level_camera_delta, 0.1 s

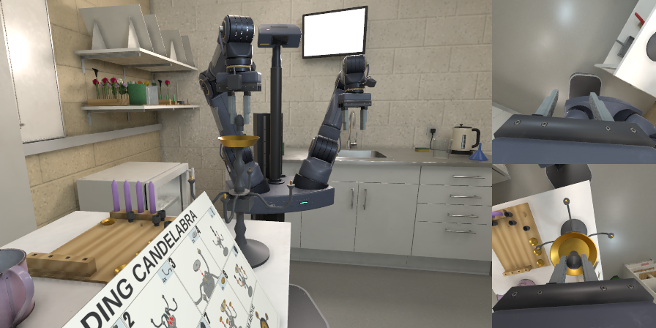R -17 39 785, 0 100 0, 95 0 -30, 27. L 401 86 1075, 2 99 -11, -98 0 -21, 60. Base. Camera 1330, 0 20 98, 100 1 0

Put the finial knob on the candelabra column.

R499501498499495500473 L500500500
